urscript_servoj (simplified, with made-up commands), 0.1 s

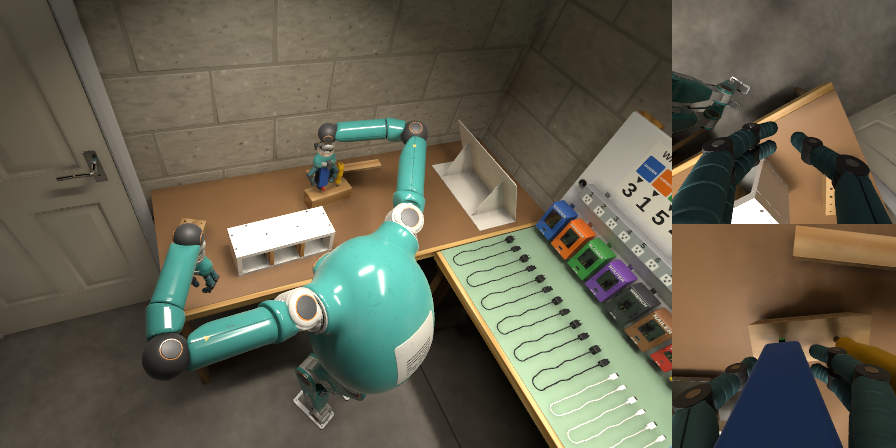R joints 130 83 -105 108 109 -79 154, 474 -283 138, 2 -1 -100, -30 -95 0, 56, tips 0 -37 145, 12 35 147, -12 37 147. L joints 141 106 -106 127 -69 90 79, 358 337 177, 1 0 -100, 84 54 1, 14, tips 0 16 146, 12 -15 147, -12 -15 147. Torso joints 432. Base. Camera -257 578 1234, 38 -52 -77, -71 -69 12
right: servoj([2.2637, 1.4418, -1.8397, 1.8831, 1.9067, -1.3729, 2.6833])
right: rq_move(142)
right: set_thumb([0.000, -0.037, 0.145])
right: set_index([0.012, 0.035, 0.147])
right: set_middle([-0.012, 0.037, 0.147])
left: servoj([2.4529, 1.8514, -1.8559, 2.2235, -1.2069, 1.5676, 1.3743])
left: rq_move(226)
left: set_thumb([0.000, 0.016, 0.146])
left: set_index([0.012, -0.015, 0.147])
left: set_middle([-0.012, -0.015, 0.147])
set_torso([0.432])
set_base([0.000, 0.000, 0.0000])

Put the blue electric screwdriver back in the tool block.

right: rq_move(132)
right: set_thumb([0.000, -0.040, 0.145])
right: set_index([0.012, 0.038, 0.147])
right: set_middle([-0.012, 0.039, 0.147])
left: set_middle([-0.012, -0.015, 0.146])
